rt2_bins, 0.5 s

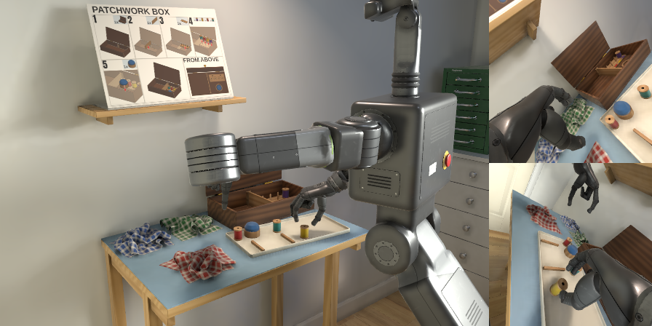R 298 -35 67, 21 15 -97, 78 57 26, 41, tips 15 19 124, 24 75 125, 7 75 125, -10 40 66, -21 39 59. L 461 177 172, 26 -22 -94, -73 60 -34, 73, tips 15 -2 125, 24 -90 126, 6 -91 125, -10 -40 66, -21 -39 60. Base. Camera -393 1082 604, 62 -74 -26, -77 -64 -2

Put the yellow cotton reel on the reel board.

0 127 128 111 128 128 128 146 128 128 128 128 128 128 128 128 128 128 128 128 128 128 128 128 128 128 128 128 128 60 128 128 128 128 128 128 128 128 128 128 128 128 128 128 128 128 128 128
